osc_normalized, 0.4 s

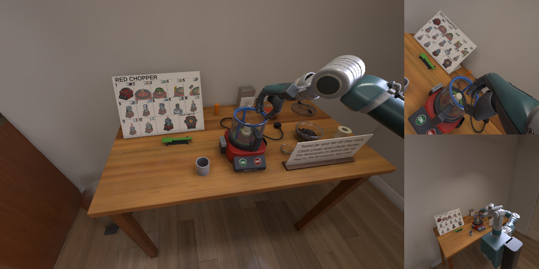R 550 -292 252, 19 6 -98, 94 29 20, 20, tips 15 30 124, 24 64 126, 6 64 125, -10 40 66, -22 39 59. Base. Camera 135 -17 557, 74 -11 -67, -15 -99 0

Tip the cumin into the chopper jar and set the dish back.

[0.002, 0.005, 0.003, 0.000, 0.000, 0.000, 0.59, 0.000, 0.000, 0.000, 0.000, 0.000, 0.000, 0.000, 0.000, 0.000, 0.000, 0.000, 0.000, 0.000, 0.000, 0.000, 0.006, -0.020, 0.000]
